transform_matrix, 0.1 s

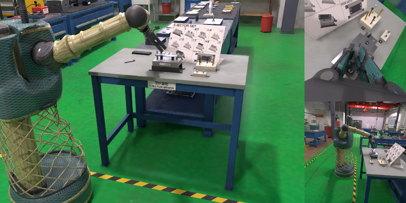R 838 -321 157, 52 -37 -77, -58 -81 0, 15. Base. Camera -621 -1765 706, 62 66 -42, 72 -69 -3
matrix: 0.625 -0.580 0.522 0.838 -0.445 -0.814 -0.372 -0.321 0.641 0.000 -0.767 0.157; gripper: 0.015
base: 0.000 0.000 0.000

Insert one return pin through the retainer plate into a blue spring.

matrix: 0.626 -0.580 0.521 0.838 -0.443 -0.814 -0.375 -0.321 0.641 0.004 -0.767 0.152; gripper: 0.000
